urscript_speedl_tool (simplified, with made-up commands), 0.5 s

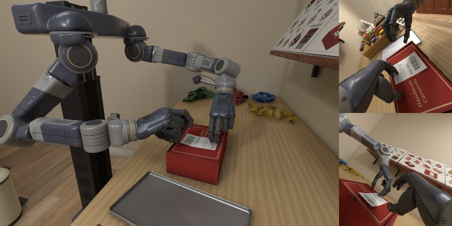R 35 239 503, 78 58 25, 57 -81 10, 47, tips 15 16 125, 24 78 126, 6 78 125, -10 40 66, -22 39 60. L 153 287 573, 0 100 0, 32 0 95, 45, tips 11 -17 124, 24 -76 126, 5 -77 126, -10 -40 66, -22 -39 60. Base. Camera 378, 0 34 94, 100 1 0

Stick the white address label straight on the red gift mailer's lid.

right: speedl(in_tool([-0.136, -0.018, -0.113, 0.34, 0.45, -0.55]), a=5)
right: rq_move(130)
right: set_thumb([0.000, 0.000, 0.000])
right: set_index([0.000, 0.000, 0.000])
right: set_middle([0.000, 0.000, 0.000])
right: set_ring([0.000, 0.000, 0.000])
right: set_little([0.000, 0.000, 0.000])
left: speedl(in_tool([0.045, -0.001, 0.016, 0.00, 0.00, 0.00]), a=5)
left: rq_move(138)
left: set_thumb([0.008, -0.001, 0.000])
left: set_index([0.000, 0.000, 0.000])
left: set_middle([0.003, 0.004, -0.003])
left: set_ring([0.000, 0.000, 0.000])
left: set_little([0.000, 0.000, 0.000])
set_base([0.001, 0.000, 0.001])
